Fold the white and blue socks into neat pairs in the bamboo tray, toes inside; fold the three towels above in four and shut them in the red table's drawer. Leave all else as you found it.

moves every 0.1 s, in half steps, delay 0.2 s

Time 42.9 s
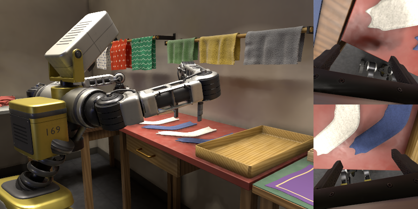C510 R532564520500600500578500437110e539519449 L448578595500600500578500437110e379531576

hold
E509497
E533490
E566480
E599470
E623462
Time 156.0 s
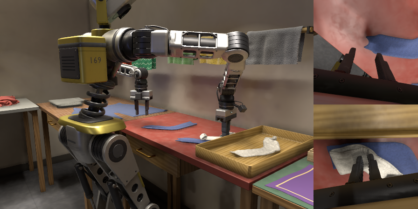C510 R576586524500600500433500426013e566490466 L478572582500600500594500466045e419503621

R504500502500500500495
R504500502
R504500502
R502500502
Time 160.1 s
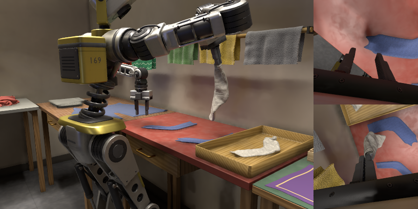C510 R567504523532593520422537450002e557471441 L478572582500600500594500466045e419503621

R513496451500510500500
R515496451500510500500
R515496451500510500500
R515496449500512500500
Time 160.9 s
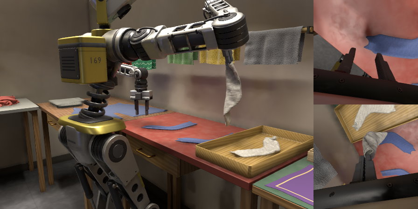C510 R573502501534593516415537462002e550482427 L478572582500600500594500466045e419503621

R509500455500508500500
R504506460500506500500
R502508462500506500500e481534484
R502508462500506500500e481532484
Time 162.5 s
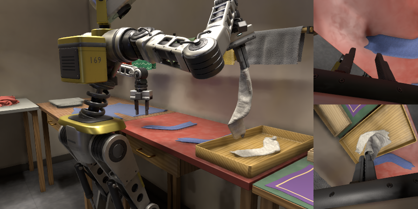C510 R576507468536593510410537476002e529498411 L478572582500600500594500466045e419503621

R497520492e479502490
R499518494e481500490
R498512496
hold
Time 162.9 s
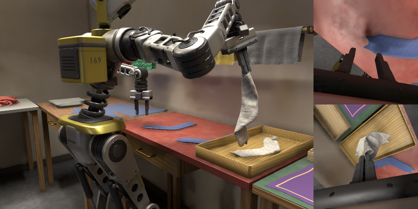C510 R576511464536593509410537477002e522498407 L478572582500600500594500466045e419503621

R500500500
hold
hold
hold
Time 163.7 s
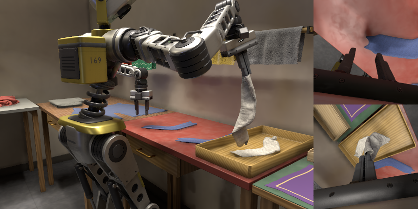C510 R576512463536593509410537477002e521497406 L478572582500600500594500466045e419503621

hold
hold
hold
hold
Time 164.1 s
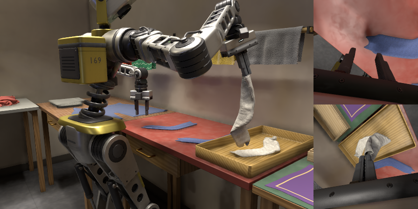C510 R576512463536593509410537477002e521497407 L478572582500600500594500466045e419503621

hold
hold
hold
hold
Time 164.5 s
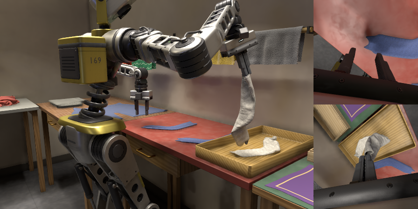C510 R576512463536593509410537477002e521497406 L478572582500600500594500466045e419503621

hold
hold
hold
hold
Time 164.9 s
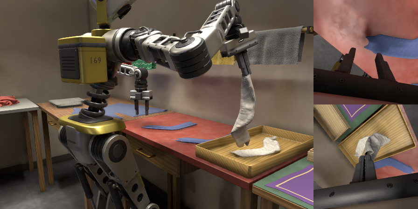C510 R576512463536593509410537477002e521497406 L478572582500600500594500466045e419503621

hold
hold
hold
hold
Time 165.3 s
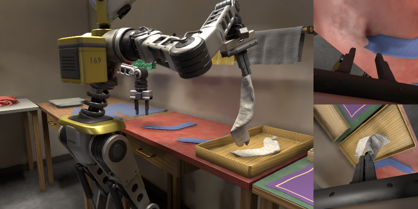C510 R576512463536593509410537477002e521497407 L478572582500600500594500466045e419503621

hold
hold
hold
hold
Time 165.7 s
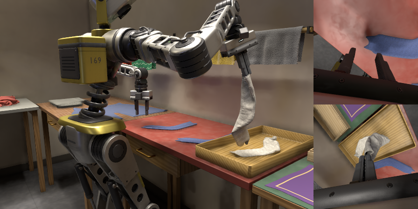C510 R576512463536593509410537477002e521497407 L478572582500600500594500466045e419503621

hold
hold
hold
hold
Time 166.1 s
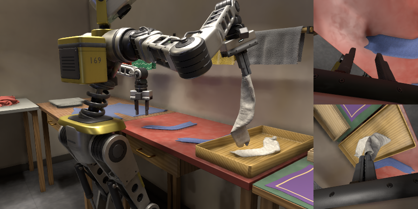C510 R576512463536593509410537477002e521497407 L478572582500600500594500466045e419503621

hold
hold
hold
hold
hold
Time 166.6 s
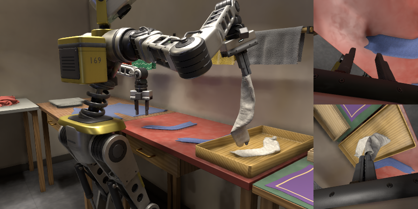C510 R576512463536593509410537477002e521497407 L478572582500600500594500466045e419503621

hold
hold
R502502502500488500500e492492495
R504502502500476500500
R504502502500472500500
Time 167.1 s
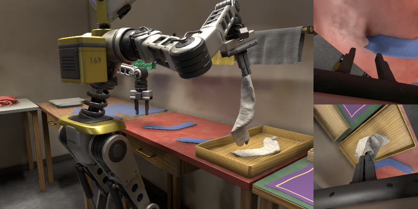C510 R576512463536593509410537477002e521497406 L478572582500600500594500466045e419503621

R504500504500470500500
R504502504498470502500
R504502504498470502500
R502502504500470500500
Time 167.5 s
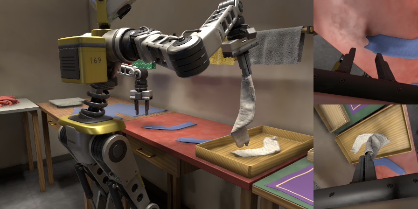C510 R577513464533593516417537458002e520496406 L478572582500600500594500466045e419503621

R502502504500472500500
R502502504500472500500
R504502504498470502500
R504502504498470502500
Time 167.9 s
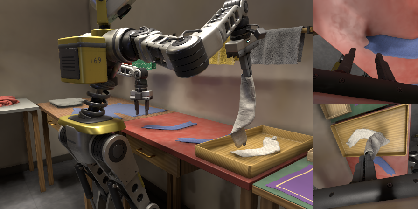C510 R577513465528593522428536441002e519497406 L478572582500600500594500466045e419503621

R502502504500470502500
R502502504500470500500
R502500502500472500500
R502500502498472500500
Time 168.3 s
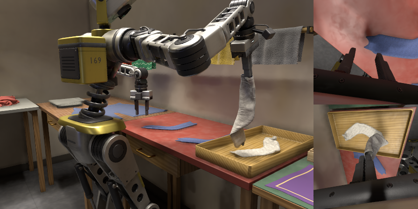C510 R578514466522594527442535426002e521496406 L478572582500600500594500466045e419503621

R502502502498472502500
R502502502500482502500
R502500500500494500500
hold
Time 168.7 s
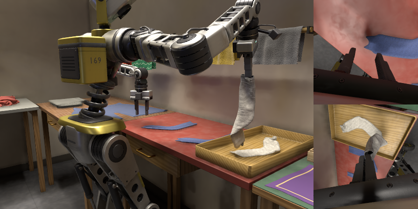C510 R578514466515594530458534416002e522495407 L478572582500600500594500466045e419503621

hold
hold
hold
hold
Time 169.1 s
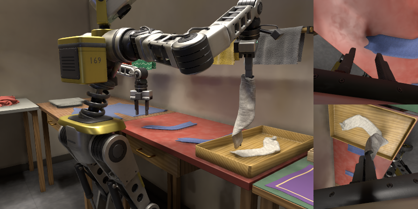C510 R578514466515594530459534415002e522495407 L478572582500600500594500466045e419503621

hold
hold
hold
hold
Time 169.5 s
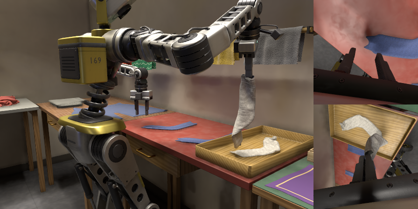C510 R578514466515594530459534415002e522495407 L478572582500600500594500466045e419503621

hold
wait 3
R500488500500510500500e508504505
R500474500500522500500
R500468502500526500500
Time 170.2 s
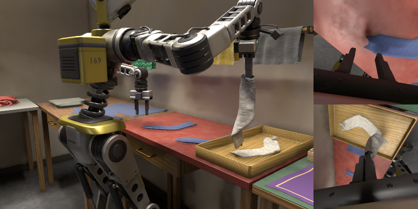C510 R578514466515594530458534416002e523495407 L478572582500600500594500466045e419503621

R500470500500526500500
R500470500500528500500e506478501
R500470500500528500500e502468498
R498470500500526500500e502472498
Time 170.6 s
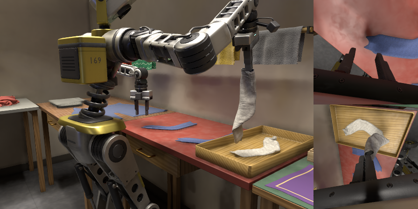C510 R578508467520594528445534424002e524494408 L478572582500600500594500466045e419503621

R500472500500524500500e502476498
R500482500500516500500
hold
hold
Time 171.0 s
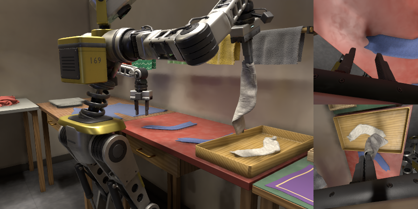C510 R578501467526594523430534437002e525488407 L478572582500600500594500466045e419503621

hold
R500500500
hold
hold
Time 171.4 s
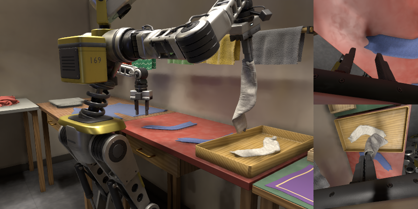C510 R578501466526594522429534438002e525488407 L478572582500600500594500466045e419503621

hold
hold
hold
hold
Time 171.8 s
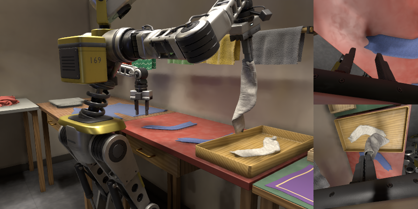C510 R578501466526594522429534438002e525488407 L478572582500600500594500466045e419503621

hold
hold
hold
hold
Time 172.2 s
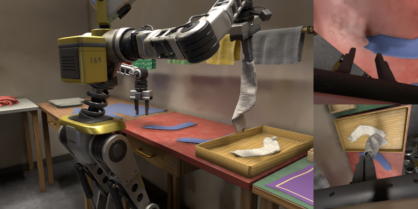C510 R578501467526594522430534438002e525488407 L478572582500600500594500466045e419503621

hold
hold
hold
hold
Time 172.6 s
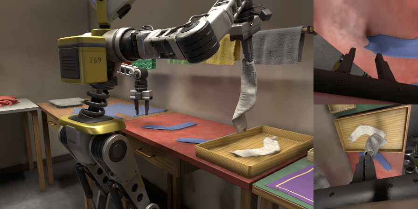C510 R578501467526594522430534438002e525488407 L478572582500600500594500466045e419503621

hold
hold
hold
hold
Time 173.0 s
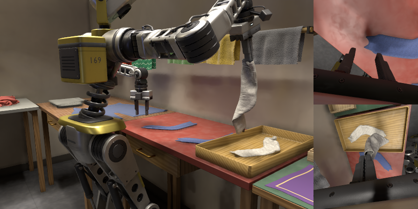C510 R578501467526594522430534438002e525488407 L478572582500600500594500466045e419503621

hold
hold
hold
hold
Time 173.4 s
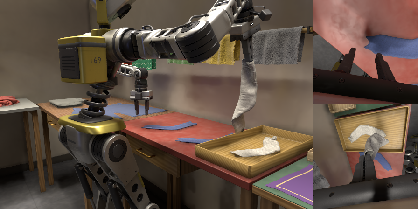C510 R578501467526594522430534438002e525488407 L478572582500600500594500466045e419503621

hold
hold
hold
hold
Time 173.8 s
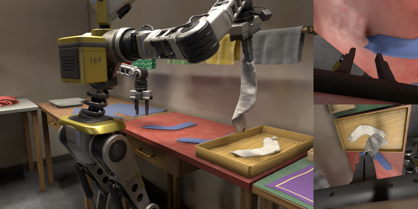C510 R578501466526594522430534438002e525488407 L478572582500600500594500466045e419503621

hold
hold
R502500500496486498500
R502502500491472493500
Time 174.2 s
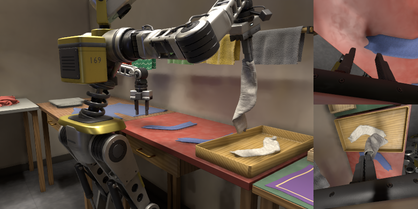C510 R578501466526594522430534438002e525488407 L478572582500600500594500466045e419503621

R504504500489466491500
R504502498489466491500
R504502498491466493500
R502502500491464493500
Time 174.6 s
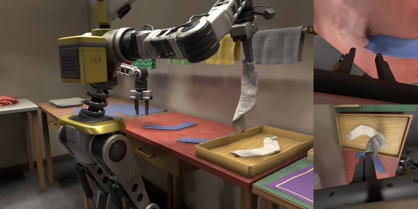C510 R579501466526594521448533421002e525488407 L478572582500600500594500466045e419503621

R502502500489464491500
R504502498489464491500
R504502498489464491500
R504502500489466491500e504504502
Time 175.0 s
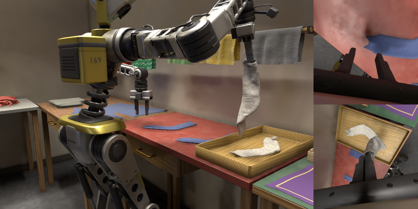C510 R579501466526594521472528408002e526487407 L478572582500600500594500466045e419503621

R502502500489466491500
R502502500491464493500
R504504498491464493500
R504502498489466493500
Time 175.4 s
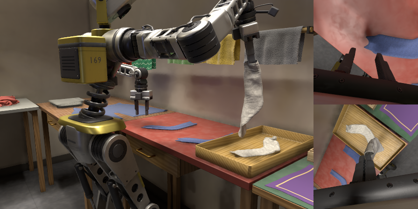C510 R580502466527594521499522402002e526488408 L478572582500600500594500466045e419503621

R504502500489466491500
R502502500489464491500
R502502498489464491500e500506500
R504502498489466491500
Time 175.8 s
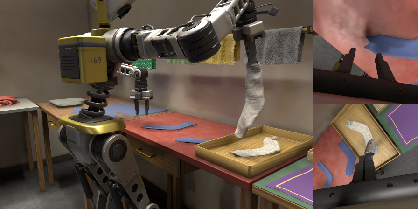C510 R581503466527594520525513404002e526488408 L478572582500600500594500466045e419503621

R504502500491466491500
R502502500491468493500
R502502500494480495500
hold
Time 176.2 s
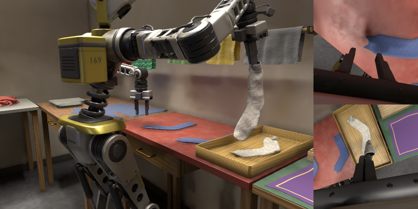C510 R581503466528594520549504413002e526488408 L478572582500600500594500466045e419503621

R500500500500498500500
hold
hold
hold
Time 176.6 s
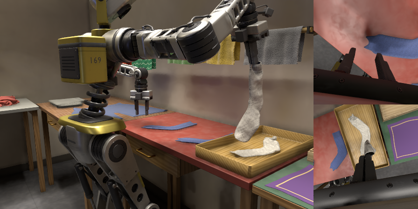C510 R582503466528594520552503415002e526488408 L478572582500600500594500466045e419503621

hold
hold
hold
hold
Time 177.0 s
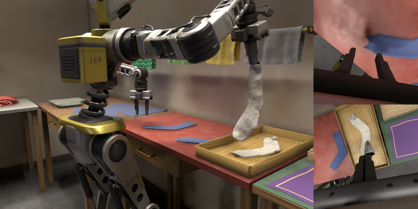C510 R582503466528594520552503415002e526488408 L478572582500600500594500466045e419503621

hold
hold
hold
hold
